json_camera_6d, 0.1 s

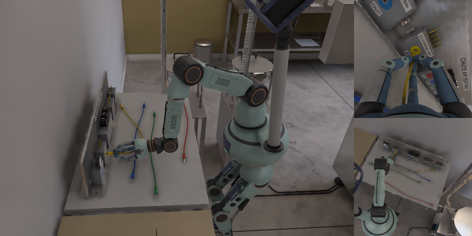R -277 161 1439, -98 20 5, -16 -89 42, 5, tips 0 -10 147, 8 5 147, -10 6 147. Base. Camera 1856, 2 -82 -57
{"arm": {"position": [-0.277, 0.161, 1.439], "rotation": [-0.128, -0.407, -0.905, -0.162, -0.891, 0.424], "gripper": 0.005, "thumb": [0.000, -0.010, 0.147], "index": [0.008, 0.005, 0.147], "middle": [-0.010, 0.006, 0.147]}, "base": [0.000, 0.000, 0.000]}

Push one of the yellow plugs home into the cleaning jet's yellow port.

{"arm": {"position": [-0.278, 0.161, 1.440], "rotation": [-0.129, -0.407, -0.904, -0.162, -0.891, 0.424], "gripper": 0.029, "thumb": [0.000, 0.015, 0.130], "index": [-0.022, -0.013, 0.121], "middle": [0.022, -0.012, 0.121]}, "base": [0.000, 0.000, 0.000]}
